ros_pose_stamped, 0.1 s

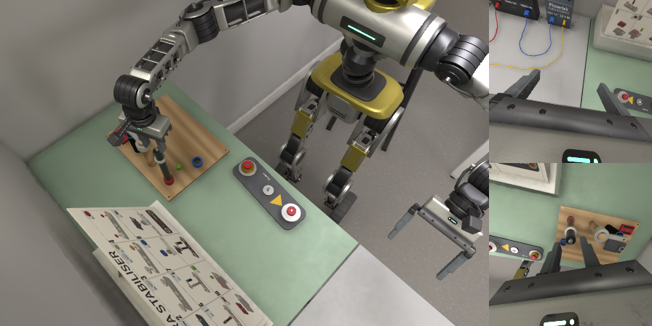R 596 -267 219, 0 0 -100, 33 -95 0, 36. L 428 383 246, 69 -6 -72, -10 -99 -1, 110. Base. Camera 824 224 1004, -38 -31 -87, -64 77 1
right_pose: {position: {x: 0.5957, y: -0.2674, z: 0.2191}, orientation: {x: -0.986, y: -0.166, z: 0.001, w: 0.002}}
right_gripper: {position: 0.0364}
left_pose: {position: {x: 0.4283, y: 0.3833, z: 0.2455}, orientation: {x: 0.926, y: -0.051, z: 0.374, w: 0.013}}
left_gripper: {position: 0.1100}
base: {forward: 0.0000, left: 0.0000, turn_left: 0.000}

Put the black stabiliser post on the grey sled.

right_pose: {position: {x: 0.5944, y: -0.2670, z: 0.2018}, orientation: {x: -0.986, y: -0.166, z: 0.000, w: 0.002}}
left_pose: {position: {x: 0.4284, y: 0.3831, z: 0.2455}, orientation: {x: 0.926, y: -0.051, z: 0.374, w: 0.012}}
base: {forward: -0.0002, left: 0.0000, turn_left: 0.000}
